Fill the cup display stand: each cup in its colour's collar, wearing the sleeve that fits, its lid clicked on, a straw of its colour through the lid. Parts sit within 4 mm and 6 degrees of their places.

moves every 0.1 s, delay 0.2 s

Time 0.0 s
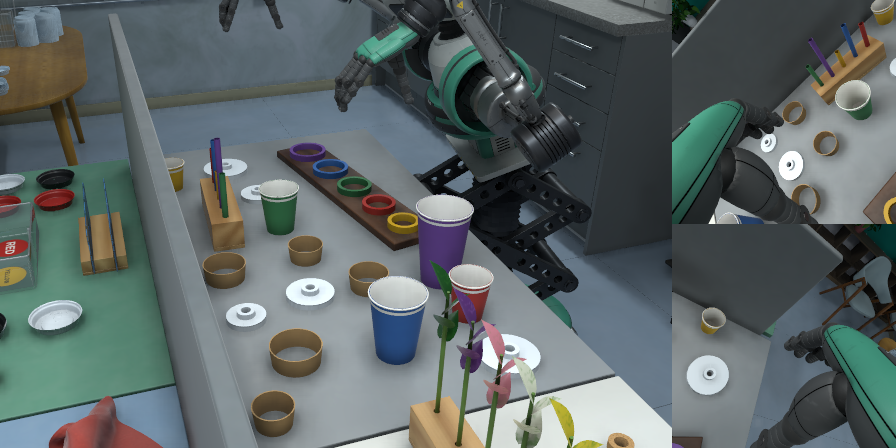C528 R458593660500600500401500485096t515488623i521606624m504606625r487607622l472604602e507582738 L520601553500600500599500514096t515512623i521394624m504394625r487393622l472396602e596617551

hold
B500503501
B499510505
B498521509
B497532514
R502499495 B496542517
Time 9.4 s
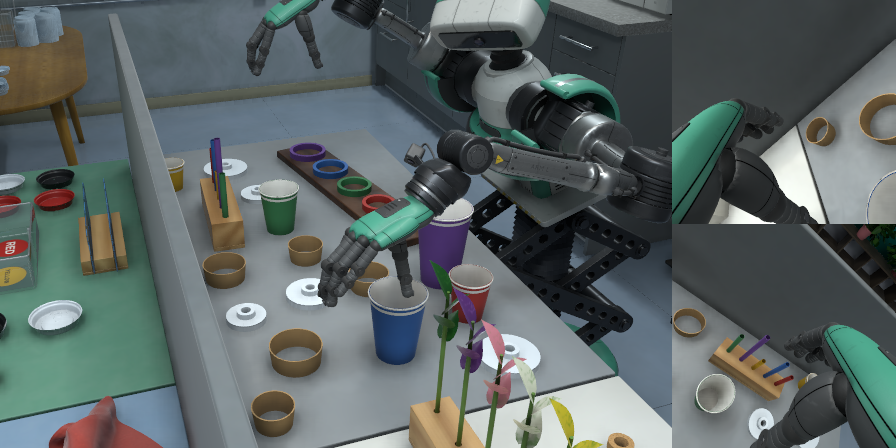C528 R482593581500600500405500468096t515488623i521606624m504606625r487607622l472604602e517582666 L514633453489597478593518531096t515513623i521393624m504393625r487393621l472396602e619613495

Lt501511490i500488490l498484485
Li500494493m500491493
Lr500496496
Ll500497496
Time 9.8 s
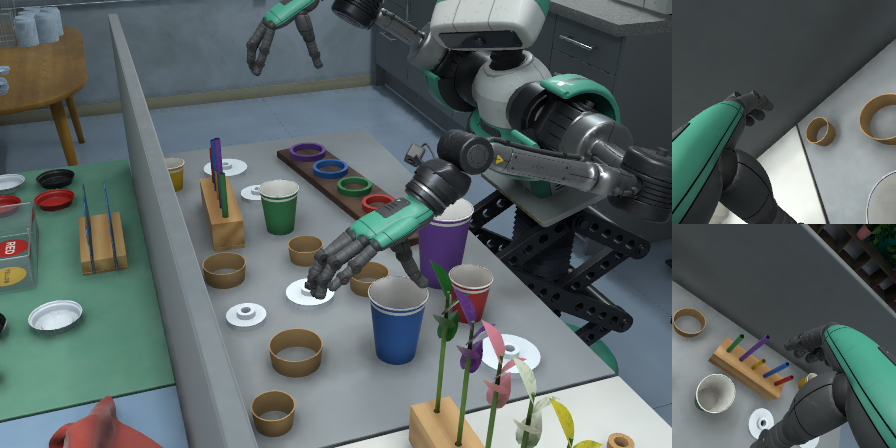C528 R482593581500600500405500468096t515488623i521606624m504606625r487607622l472604602e517582666 L514633453489597478593518531096t516535609i521373610m504375612r487373609l470382591e619613495

L496502498500498500500t500495505i500509507m500507506r500508506l502507507
L488506495502494500500t500488509i500512510m500512510r500512510l502511511
L478511490503490501500t500488509i500511509m500512510r500512509l502512511
L470514487504487502500t500490506i500512508m500512508r500512508l500511508
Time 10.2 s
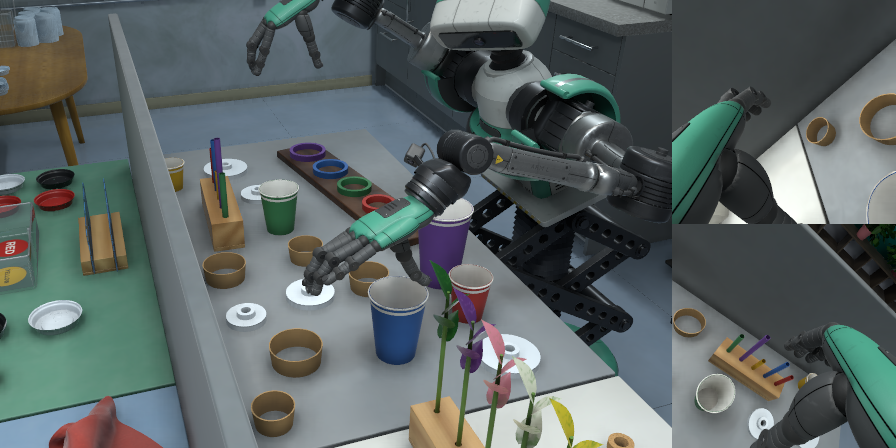C528 R482593581500600500405500468096t515488623i521606624m504606625r487607622l472604602e517582666 L513633453489597478593518532096t515536608i521372608m504371609r487371606l470378587e618613495

L466516485504486503500t500494504i500512508m500513508r500512508l500510507
L464517484504485503500t500496502i500512507m500513506r500512506l500510506
L464519483504484503500t500497502i500512505m500512504r500512503l500510505
L463522483504484504500t500495502i500514502m500512501r500513501l500504502e453497512
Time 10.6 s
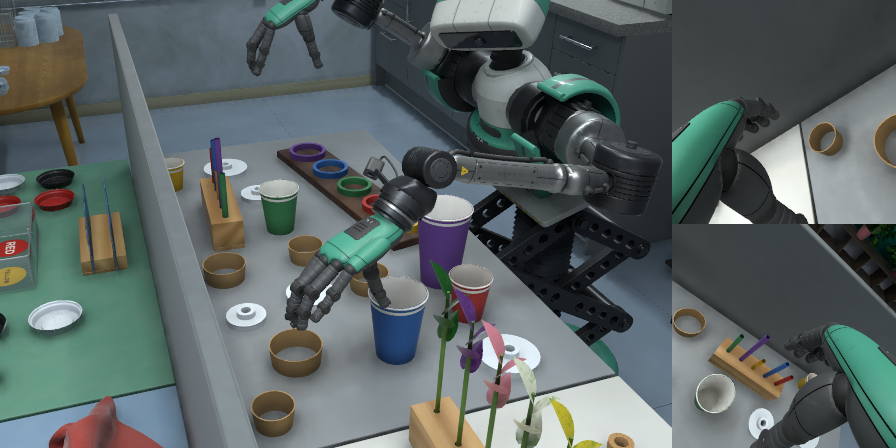C528 R482593581500600500405500468096t515488623i521606624m504606625r487607622l472604602e517582666 L502639448491598482586517548096t515522617i521387620m504387622r487387618l472396603e607610495

L466525485503485504500t500492504i500510501m500511500r500512500l500504502
L470527486502486504500t500492504m500505500r500505500
L477529490502490503500t500490504i500504500m500505500r500504500
L486525494501494502500t500491502
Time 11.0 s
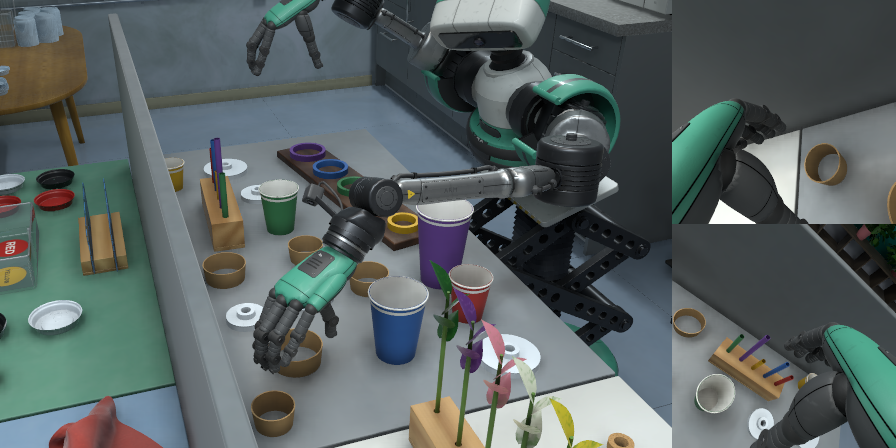C528 R482593581500600500405500468096t515488623i521606624m504606625r487607622l472604602e517582666 L488648441490599486573517566096t515516620i521404625m504403625r487403622l472404607e588610500

L494517497500497501500t500491501
Lt500494500
L500501500t500495500
Li500502500m500501500
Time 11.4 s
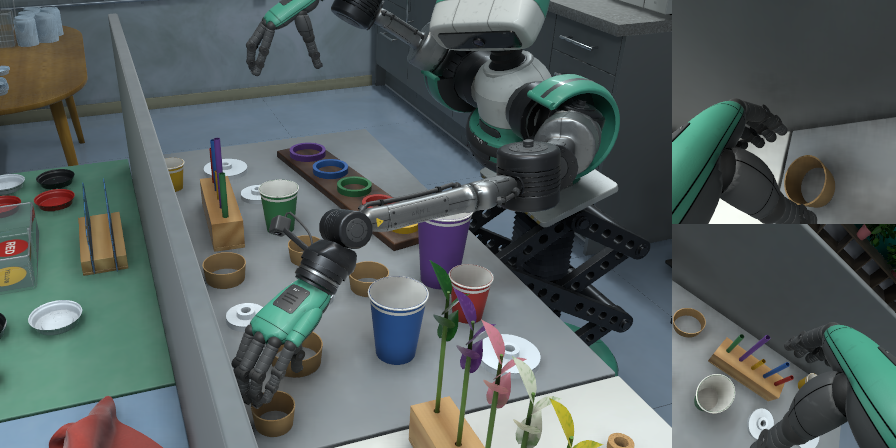C528 R482593581500600500405500468096t515488623i521606624m504606625r487607622l472604602e517582666 L481659438489599487565517574082t515505624i521408625m504407625r487407622l472406607e577614504

Lt500491501i500505500m500503500
L501505500t500495500i500505500m500506500r500505500l500505502
L502513499t500491500i500509500m500510500r500511500l500511502
L503520498t500491499i500505500m500506500r500512500l500511501
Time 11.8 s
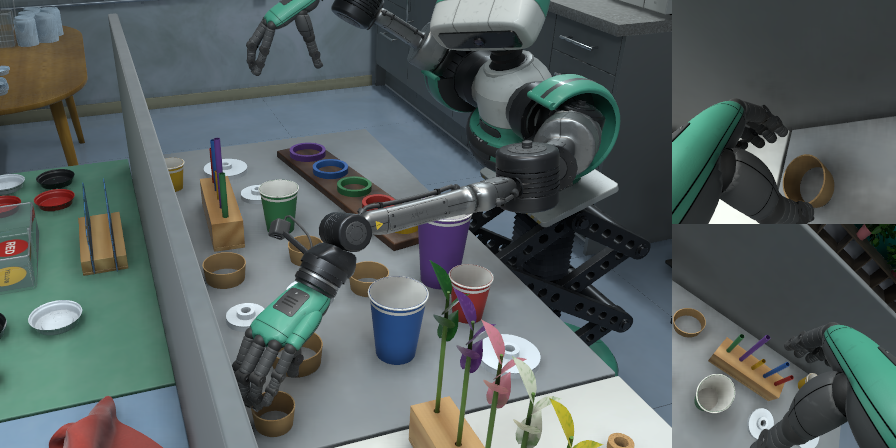C528 R482593581500600500405500468096t515488623i521606624m504606625r487607622l472604602e517582666 L481659438489599487565517574072t515497625i521411625m504409625r487407622l472406607e577614504

L503523498t500496500i500505500m500505500r500505500l500504500
L502520499t500496500i500503500m500504500r500503500l500501500
L501515500i500502500m500501500
L500508500t500497500i500502500r500505500l500505500
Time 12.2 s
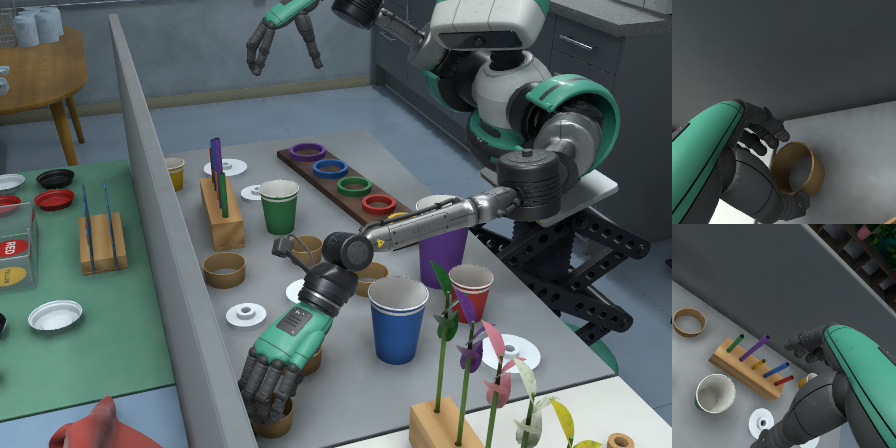C528 R482593581500600500405500468096t515488623i521606624m504606625r487607622l472604602e517582666 L482667437489599487565517574056t515489624i521418625m504417625r488418622l473416609e577617504

L500503500t500496500i500502500
Lm500501500r500504500l500504500
Li500503500
Lm500502500
